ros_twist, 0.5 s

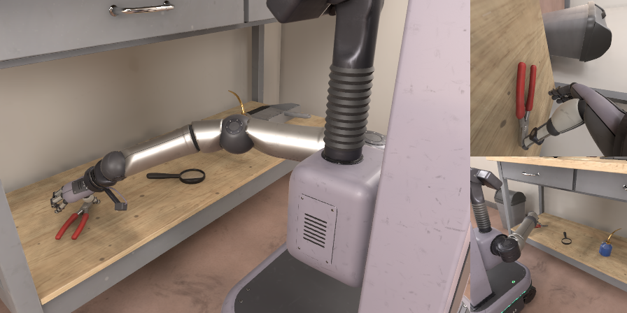R 677 191 52, 60 -23 -76, 42 91 5, 81, tips 12 -10 103, 18 89 104, 3 89 105, -11 90 102. Camera -202 554 592, 60 -67 -43, -75 -66 -2

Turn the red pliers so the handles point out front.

twist: {linear: {x: -0.002, y: -0.007, z: -0.022}, angular: {x: 0.00, y: 0.00, z: 0.06}}
gripper: {position: 0.081}
thumb: {thumb_x: 0.000, thumb_y: 0.000, thumb_z: 0.000}
index: {index_x: 0.000, index_y: 0.000, index_z: 0.000}
middle: {middle_x: 0.000, middle_y: 0.000, middle_z: 0.000}
ring: {ring_x: 0.000, ring_y: 0.000, ring_z: 0.000}
